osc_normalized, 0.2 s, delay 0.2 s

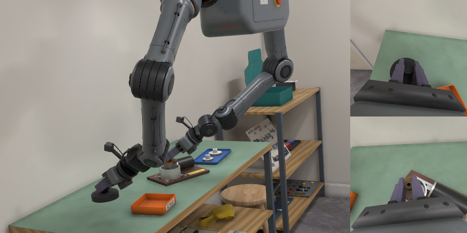R 431 -86 99, 76 31 -57, 38 -93 0, 21. L 376 341 120, 85 -2 -53, -2 -100 0, 26. Base. Camera -770 1451 614, 59 -79 -18, -81 -58 -10

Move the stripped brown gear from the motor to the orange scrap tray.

[-0.138, 0.273, -0.005, -0.001, 0.000, 0.171, 1.00, 0.000, 0.000, 0.000, 0.000, 0.000, 0.000, 1.00, 0.000, 0.000, 0.000]
